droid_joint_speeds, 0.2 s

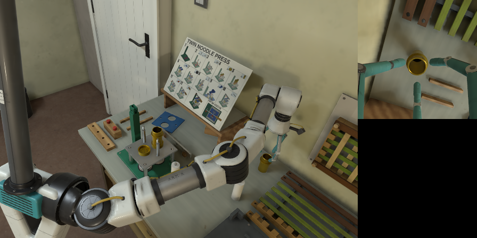R joints 128 54 -112 50 102 -95 -147, 683 -637 106, 0 0 -100, -78 63 0, 54, tips 0 -33 199, 29 17 200, -29 16 200. Torso joints 153. Base. Camera -185 -520 929, 73 25 -64, 35 -93 4

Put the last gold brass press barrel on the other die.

[-0.10, 0.07, 0.03, 0.11, -0.03, 0.10, 0.05, 0.69, 0.000, 0.000, 0.000, 0.000, 0.000, 0.000, 0.000, 0.000, 0.000, 0.000, 0.000, 0.000, 0.00]
